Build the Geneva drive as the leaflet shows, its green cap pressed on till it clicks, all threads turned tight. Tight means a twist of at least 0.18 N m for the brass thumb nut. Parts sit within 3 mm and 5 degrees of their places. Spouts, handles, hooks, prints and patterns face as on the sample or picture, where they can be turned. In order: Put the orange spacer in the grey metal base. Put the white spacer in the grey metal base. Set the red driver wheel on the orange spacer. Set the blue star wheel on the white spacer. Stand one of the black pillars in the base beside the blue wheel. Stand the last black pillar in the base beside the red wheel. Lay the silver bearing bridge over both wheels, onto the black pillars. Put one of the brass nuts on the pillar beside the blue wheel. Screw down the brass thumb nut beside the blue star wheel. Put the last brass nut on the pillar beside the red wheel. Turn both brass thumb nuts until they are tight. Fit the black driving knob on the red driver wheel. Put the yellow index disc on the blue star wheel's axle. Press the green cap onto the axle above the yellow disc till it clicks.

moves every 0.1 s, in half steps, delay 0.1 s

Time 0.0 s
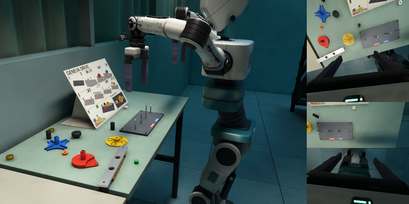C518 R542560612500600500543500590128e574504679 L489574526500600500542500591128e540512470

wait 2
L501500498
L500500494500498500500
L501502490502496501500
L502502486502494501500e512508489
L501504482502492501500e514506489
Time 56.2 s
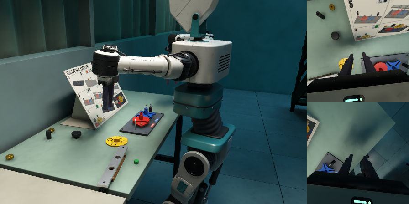C518 R536597639500600500597500525042e592531689 L450606544493600503527499596037e467539467

L380518455500498504500
L381518457500498504500
L381516457499500505500
L381516457499500505500e486498523
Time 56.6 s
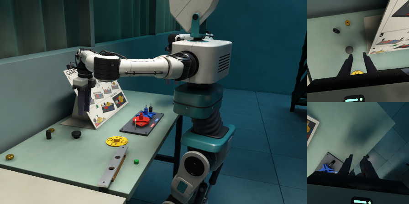C518 R536597639500600500597500525042e592531689 L424609533491600503527499596041e468541466

L381518457501500506503
L384520457501500506500
L402528465
L433536477
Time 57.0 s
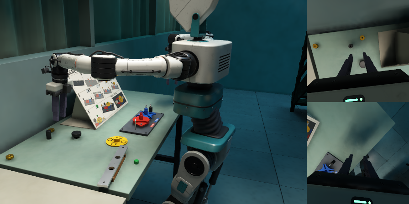C518 R536597639500600500597500525042e592530689 L396614522488599504527499596041e462543475

L463530489
L486514497
L496504500
L498502501499500503500
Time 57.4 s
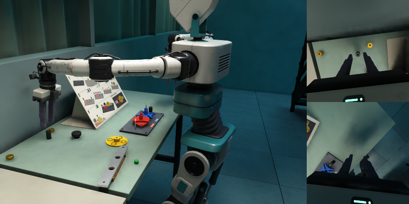C518 R536597639500600500597500525042e592530689 L389619520488599504527500596044e461544478

hold
hold
hold
L500518500
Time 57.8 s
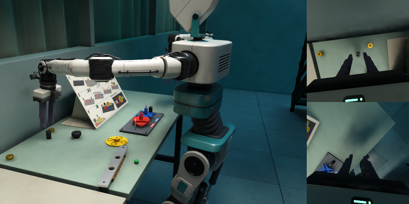C518 R536597639500600500597500525042e592530689 L389619520487599504527500596044e461544477

L500536500
L500542500
L500536500
L500526500
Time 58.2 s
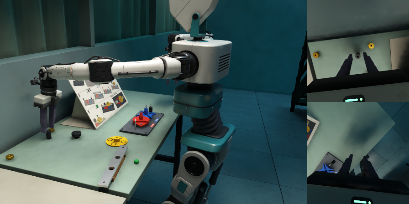C518 R536597639500600500597500525042e592530689 L389626520487599504527500596044e461547478

L499516498500500500460
L499508498500500500460
L500504500500500500460
L501500502500500500460
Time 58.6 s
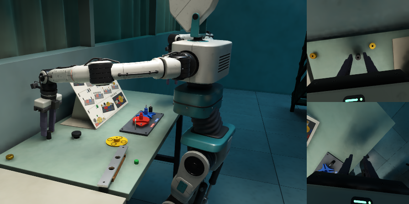C518 R536597639500600500597500525042e592530689 L389629520487599504527500596021e460548478

L500500500500500500479
hold
L503496501
L515474505e505482485
L530452508500504500500
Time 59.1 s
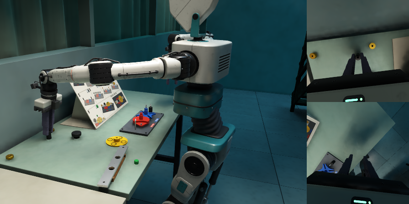C518 R536597639500600500597500525042e592530689 L389629520487599504527500596020e461548478

L553454515500530500500
L575468521500556500500
L595476527501568497500
L609480531501572497500
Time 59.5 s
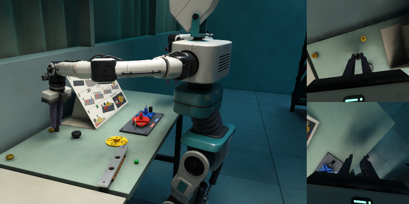C518 R536597639500600500597500525042e592530689 L400620523487599506547501588020e465544469

L614482532501572497500
L616482531499572498500
L616482531499572498500
L616482531501570497500
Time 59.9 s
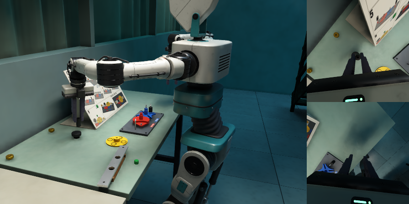C518 R536597639500600500597500525042e592530689 L428615531493599512589501545020e473545458

L616482531501570497500
Re500502500 L616482531501570497500e506490494
L616482531499572498500
L615482529499572498500
